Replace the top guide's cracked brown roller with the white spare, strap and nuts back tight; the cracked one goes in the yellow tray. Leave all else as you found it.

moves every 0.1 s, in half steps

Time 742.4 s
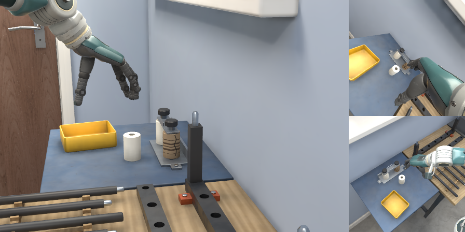C517 R461557478501600500584499554096t515488623i521606624m504606625r487607622l472604602e389491402

R498500502
hold
Ri501500500r500489501l500498501
Ri502500500m501500500r500458494l502476507
Ri502500500m502500500r502437467l506446496
Rm502500500r503450448l507439468
Rr502477457l505462455
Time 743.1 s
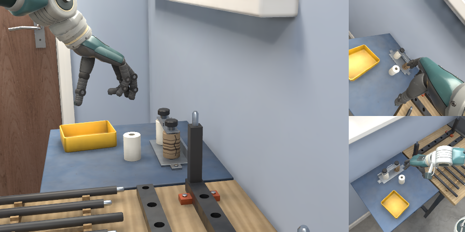C517 R461557478501600500584499554096t515488623i523605624m506606625r489543591l477549597e389491402

Rl501489465
Rl500500486
Ri501498501r500501495l500501494
R506498503500510500500t500506501i500491501m500494500
R519496506500526500500t500511501i500486501m500488500
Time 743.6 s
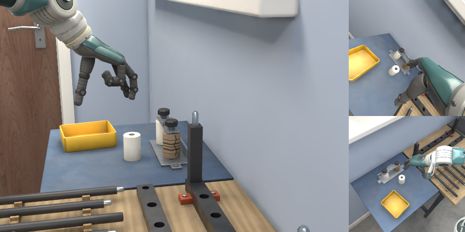C517 R462557478501600501585499552096t515489623i524602625m506605625r490540567l478539561e390491403

R531494511498536500500t500511501i500488500m500488500
R542494516498538500500t500512500i500490500m500488500
R554494519500540500500t500513500i500489500m500488500
R562494520500540498500t500512500i500489500m500488500
R566496522500540498500t500513500i500489500m500488500e560472559
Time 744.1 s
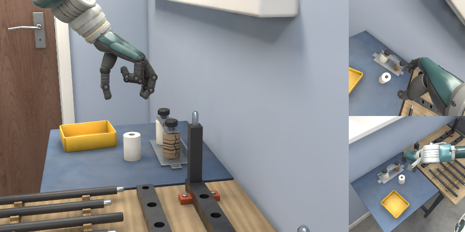C517 R475555482500600500598500519059t515509624i523582626m506585625r490540566l478539560e402484413

R568498522500538500500t500506500i500498500m500497500l501500499e558470567
R566504522500538500500t501521497i499491499m500491498r500500497l501500498
R562510520500538498500t500501500i500498500m500496500r500500499l501500500
R552518519500538498500t500506499i500495499m500495499e554498563
R542522516500540498500t499493501i501502500m500501501r500500501l500500501e553514549
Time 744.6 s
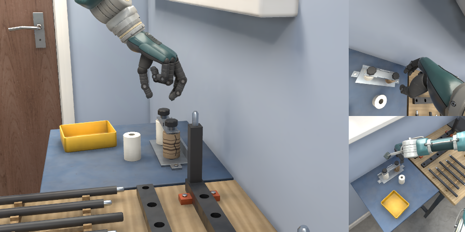C517 R492558487500600500599500484038t515522624i523573625m506575625r490540565l479539559e417478432

R527526510500540498500r500500501e547522536
R512524505500538500500t500496501e541522528
R502516502500528500500e526514520
R498506500
hold
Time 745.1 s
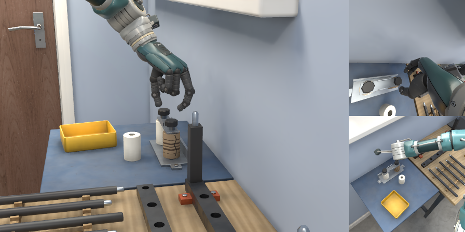C517 R496563489500600500591500458042t515518625i524575625m506576625r490540566l479539560e425482439

hold
R498500500500500500500
hold
R498498502500504500500
R500494504500516498500e511506509
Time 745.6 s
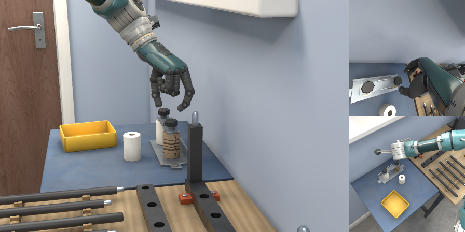C517 R496563488500600500590500457042t515518625i524575625m506576625r490540566l479539560e426481439

R503500506500528498500e522514518
R503530506500534500500e534526525
R500556504500532500500e541538526
R500556502500526500500e534534523
R498540500500518500500
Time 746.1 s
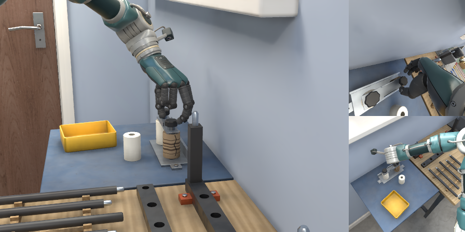C517 R498572490500600500576500435042t515518625i524575625m506576625r490540566l479539560e433488445

R496518500
Rt501502500m500499500
Rt500506500i500494500m500494500
Rt500512500i500489500m500488500
R498508498498500500500i500488500m500488500
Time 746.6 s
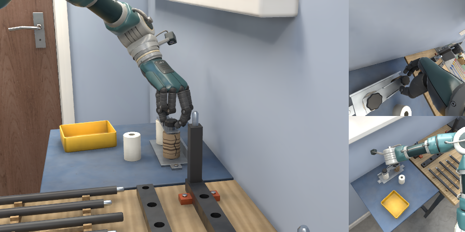C517 R497573490500600501573501432035t514520625i524570625m506570626r490540566l479539560e434488446

Rt501504499i499500500m500499499
Rt501510497i499499499m500497498r500500498l500500499
Rt502522493i499493497m500492496r500500497l500500497
Rt504533487i498485495m500486494r500500497l501500497
Rr500500497
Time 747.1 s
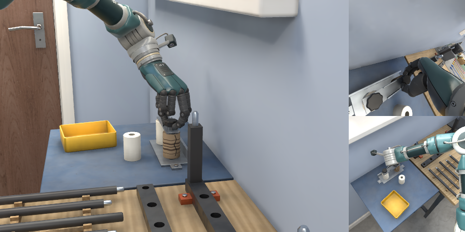C517 R497575490500600500573500432021t515528624i523564624m506565624r490540564l479539557e435489446

Rt504532487i498486495m499484493r500500497l501501497
hold
Rr500500497l500500498
Ri498486496r500501497l500500498
hold
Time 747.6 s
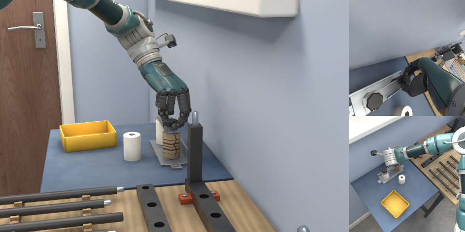C517 R497575490500600500573500432021t515529624i523563624m506565624r490540559l479540554e435489446

R498496498500476500500
R498498498500440500500t503532487m500485494r500501498l500501498
R498496498502408500500
R498496500502392500500
R500498500502394498500r499501499l500501499
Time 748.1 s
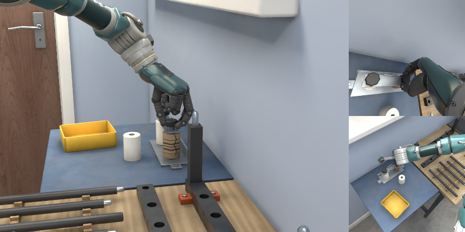C517 R497575490499600500599501483021t517528624i523563625m506564624r490542557l478541551e429494429

R500498500502406498500e469544428
R500496500502420498500t500525491i499490496m499489495
R500496502500450498500t499509498i500496499m500496499r501500500
Rt500499500i500501500m500501500l500499500
Rt499499500i499502500m501502500
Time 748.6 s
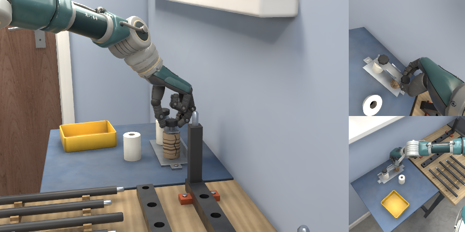C517 R497575489500600500592501539023t518526624i524564625m506564625r490542556l478542551e424502418

Rt499499500i499502500m500502500
Rt499499499i500503500m500503500
Rt499496499i500506500m500506500r500499502l501500501
R498498500t498495500i501507501m500506501r499499502l501499503
Rr499499506l501498506
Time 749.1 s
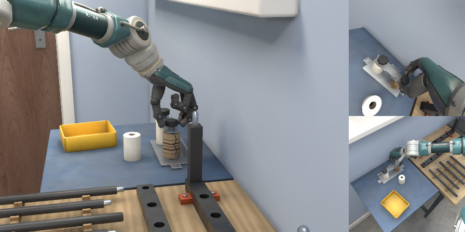C517 R497575490500600500592500539034t517521624i523570625m506571625r491541558l478540552e424502418

Rt499499500m500503500
R498498496t499500500i500501500r500500503
R504496480500502500500m500501500r500500502l500501503
R509492461500506500500r500500502l500500502
R486492461500508500500r500500502
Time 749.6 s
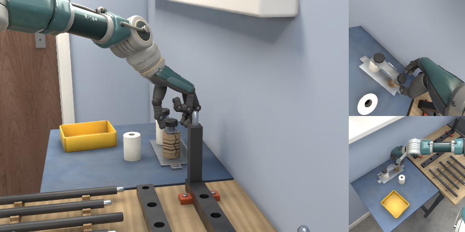C517 R499574485500600500593500537039t515520624i524573626m506573625r490541564l478539558e423504416

R460496482500508500500t500501500r500500502l500500501
R451498533500508498500
R461498576500508500500
R489500579500506502500i501491499r500499501
R516502545500504502500i501489499
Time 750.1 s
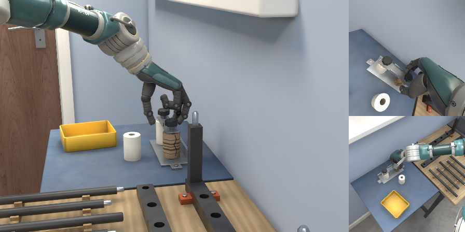C517 R492573493500600500596500529041t515520624i523574626m506578626r490541566l478539559e424499420

R536500473500506500500i500497500m501494499
R531500423500508500500i501500500m500499500
R496500430502508500500i500502500
R460498476500506500500
R453498538498506500500
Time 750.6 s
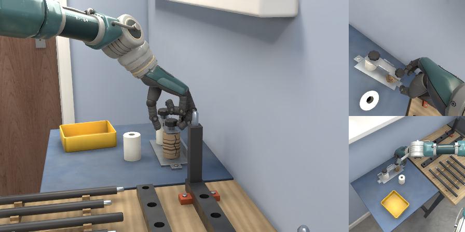C517 R494574482500600501597500523039t515521624i524575625m506573625r490540566l478539559e420506413

R469498583498508500500
R497500583500506500500i501491499
R522502542500504502500i500488499
R533500467500506500500i500498500m501494499
R521500420502508500500m500499499
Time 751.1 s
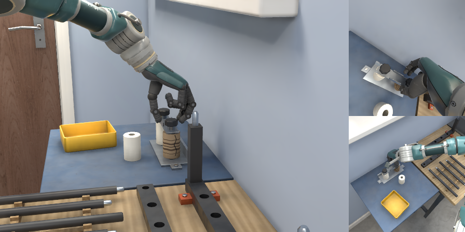C517 R497573492500600499599500516037t515521624i523571625m506573626r490540566l478539559e426498423

R486500431502508500500
R458498480500506500500i500501500
R460496546498508498500
R478498586498508500500
R505500582500506502500
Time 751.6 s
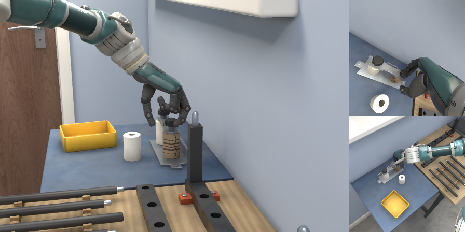C517 R493573489501600500600499507045t515521624i523581626m505579626r490540566l478539559e425498421

R526502538500504502500i501489499m501494500
R529498465500506500500i500498500m501494500
R511498417502508500500m500499500
R478498434502508498500
R456500484500506498500i500501500
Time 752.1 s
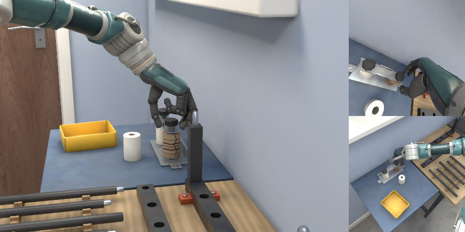C517 R495574483500600501600500501038t515521624i524573625m506573625r490540566l478539559e423501418

R466498549498506500500
R490498587498508500500
R515500579500506502500i501492499
R529500534500504502500i501490499
R524498460500506500500i500498500m501494499
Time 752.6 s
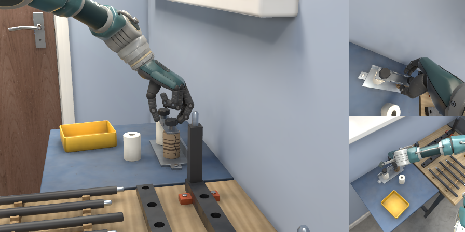C517 R496573496500600499600500495038t515521624i523573625m506574625r490540566l478539559e430494431

R502498415502508500500m500499500
R470500436502508500500
R453498490500508498500i500501500
R471496553498508498500
R500498588498508500500
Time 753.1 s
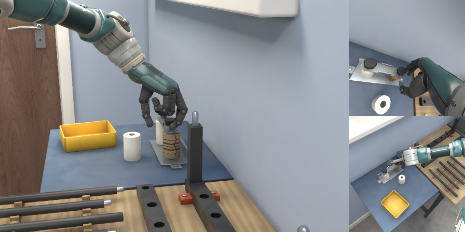C517 R492573486501600500599499486041t515521624i522580626m506573625r490540566l478539559e425497423

R525500578500504502500i501492499
R533500531502504502500i501490499
R520498456502506500500i501498500m501494499
R492498414502508500500m501499500
R462498439500508500500
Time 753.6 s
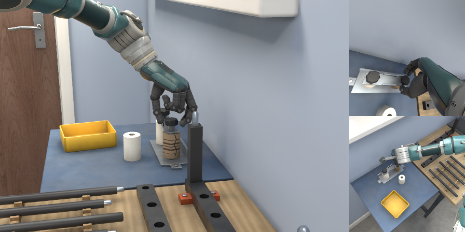C517 R497573487500600500598500480037t515521624i524572625m506573625r490540566l478539559e427496426

R451498496500506498500i500501500
R477498556498506498500
R510500587498508500500
R533500573500506502500i501492500
R537500527502504502500i500490499m501494499
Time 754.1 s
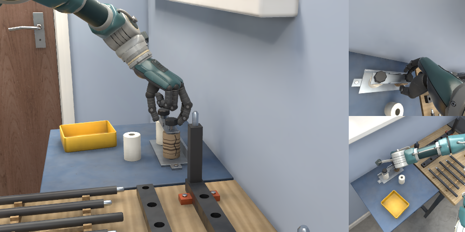C517 R495573495500600500596500473041t515521624i524575625m506578626r490540566l478539559e432491436

R514498455500506500500i500498500m500495499
R482498415502508500500
R457498444502508500500
R452498500500506498500i500501500
R483498560498508498500
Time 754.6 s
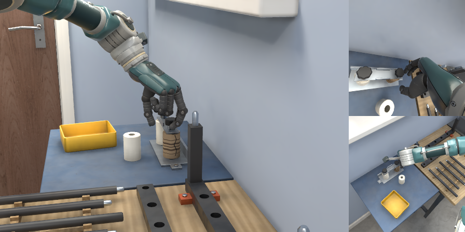C517 R491573485500600501594500466038t515521624i524574625m506573625r490540566l478539559e427494427

R518500587498508500500
R540500569500506502500i501492499m500501500
R538500521502504502500i500490499m501494499
R510498453500506500500i500498500m500494499
R473498418502506500500i500501500m500499500
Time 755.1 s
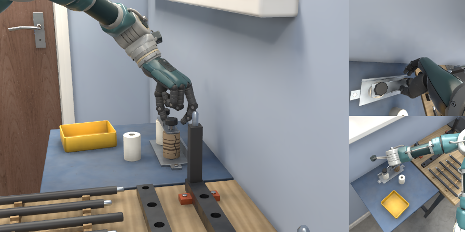C517 R498573493500600499592500460037t515521624i523571625m506573625r490540566l478539559e432491438

R451498448502508498500
R454498504500508498500i500501500
R489498559496508500500
R528500584498508502500
R548500562502504502500i501492500
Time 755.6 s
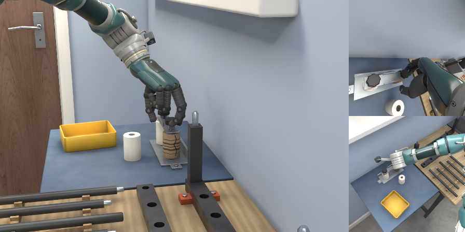C517 R494573492500600499587499451044t515521624i523580626m505579626r490540566l478539559e432490440

R539500515502504500500i501490499
R504498451500506500500i501498500m501494499
R465496423502508500500m500499500
R446496455502508498500i500502500
R453498510500508498500
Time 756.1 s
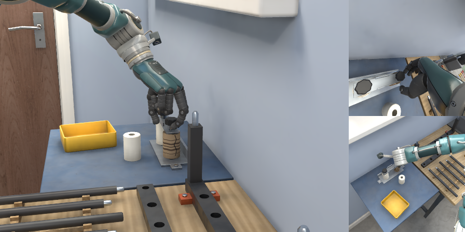C517 R492573485500600501585500447038t515521624i524573625m506573625r490540566l478539559e430492433

R495500561498508500500
R537500579498508502500
R553500555500504502500i501491500
R548500516502502500500i500490500m501493499
R527498488i500498500m501493498
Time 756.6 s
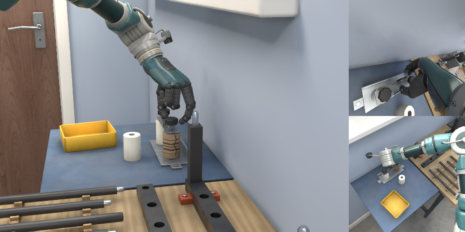C517 R500573496500600499581500441038t515521624i523573625m506574626r490540566l478539559e436490448

R507498487502502500500m500499499
hold
Ri500501500m500501501
hold
hold
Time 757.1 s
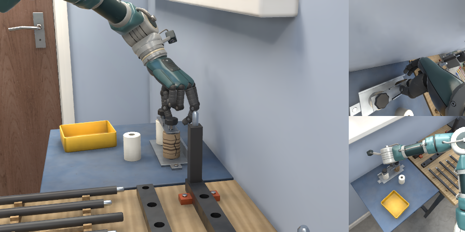C517 R501573494500600500580500441038t515521624i524573625m506573626r490540566l478539559e436490447

hold
R496496500
hold
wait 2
R469498463500504500500
R442498435500506500500
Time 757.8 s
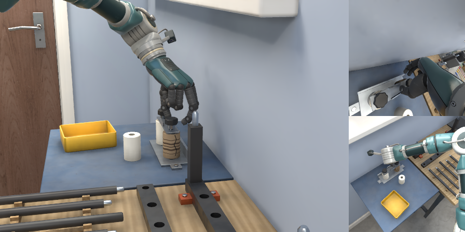C517 R499573492499600500580500440038t515521624i524573625m506573626r490540566l478539559e434490444

R436498462500508498500
R455498514498508498500
R503498560498508500500
R545500574500506502500e537506579
R559500549502504502500i501491499e534526545
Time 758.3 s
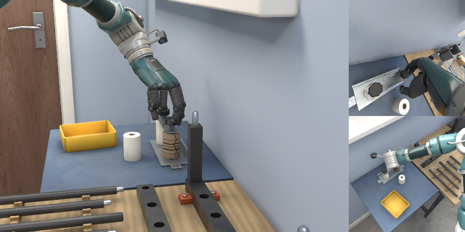C517 R494572493500600499574499433045t515521624i523581626m505580627r490540566l478539559e435489447

R545500506502506500500i501490499e518528504
R509500467502520498500i500498500m501492498
R478500458502528498500m500498499
R476500474500520500500i500502501
R489500491i500501500m500501500
